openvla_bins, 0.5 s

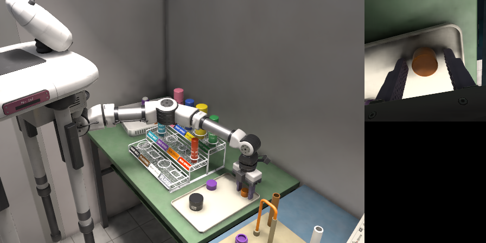R 249 280 1379, 1 87 49, 59 39 -70, 52. Base. Camera 958, 1 -86 -51

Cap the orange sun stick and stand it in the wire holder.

128 128 128 128 128 128 44 128 128 128
